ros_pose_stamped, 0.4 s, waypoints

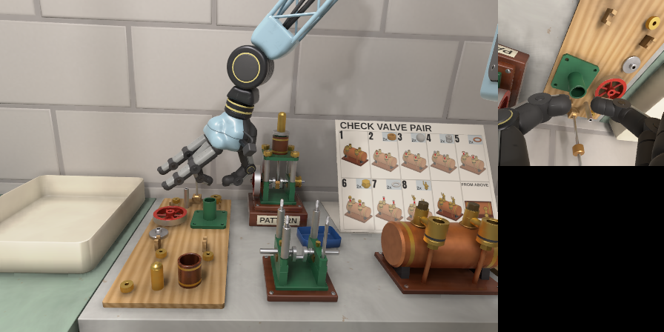R 551 588 124, 5 29 -96, -69 70 17, 23, tips 0 -24 158, 30 122 159, 0 22 160, -30 123 159. Base. Camera -63 310 376, 91 29 -29, 32 -95 4
pose: {position: {x: 0.5514, y: 0.5878, z: 0.1243}, orientation: {x: -0.365, y: 0.919, z: 0.126, w: 0.077}}
gripper: {position: 0.0233}
thumb: {thumb_x: 0.0000, thumb_y: -0.0243, thumb_z: 0.1576}
index: {index_x: 0.0303, index_y: 0.1221, index_z: 0.1594}
middle: {middle_x: 0.0000, middle_y: 0.0223, middle_z: 0.1603}
ring: {ring_x: -0.0303, ring_y: 0.1227, ring_z: 0.1588}
base: {forward: 0.0000, left: 0.0000, turn_left: 0.000}

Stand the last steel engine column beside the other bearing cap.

pose: {position: {x: 0.6173, y: 0.7091, z: 0.0823}, orientation: {x: -0.278, y: 0.937, z: 0.167, w: 0.133}}
thumb: {thumb_x: 0.0000, thumb_y: -0.0247, thumb_z: 0.1577}
index: {index_x: 0.0303, index_y: 0.1253, index_z: 0.1562}
middle: {middle_x: 0.0000, middle_y: 0.0224, middle_z: 0.1602}
ring: {ring_x: -0.0303, ring_y: 0.1249, ring_z: 0.1568}
base: {forward: 0.0001, left: 0.0000, turn_left: 0.000}
